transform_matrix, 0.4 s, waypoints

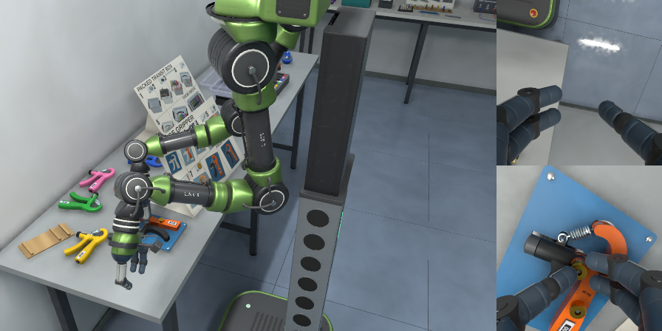R 447 117 54, 2 -2 -100, 58 -82 3, 8, tips 0 -10 143, 12 14 146, -12 16 146. L 276 450 198, 0 -2 -100, -11 99 -2, 33, tips 0 26 146, 12 -24 146, -12 -24 146. Base. Camera -203 1043 1035, 25 -78 -57, -95 -32 3
right matrix: 0.815 0.579 0.020 0.447 0.579 -0.815 -0.022 0.117 0.004 0.029 -1.000 0.054; gripper: 0.008; thumb: 0.000 -0.010 0.143; index: 0.012 0.014 0.146; middle: -0.012 0.016 0.146
left matrix: -0.994 -0.107 -0.001 0.276 -0.107 0.994 -0.016 0.450 0.003 -0.016 -1.000 0.198; gripper: 0.033; thumb: 0.000 0.026 0.146; index: 0.012 -0.024 0.146; middle: -0.012 -0.024 0.146
base: 0.000 0.000 0.000

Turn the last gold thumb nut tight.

right matrix: 0.817 0.576 0.016 0.445 0.576 -0.817 -0.024 0.116 -0.001 0.029 -1.000 0.050; gripper: 0.022; thumb: 0.000 -0.020 0.146; index: 0.012 0.018 0.147; middle: -0.012 0.018 0.146
left matrix: -0.994 -0.107 -0.001 0.276 -0.107 0.994 -0.017 0.451 0.003 -0.016 -1.000 0.198
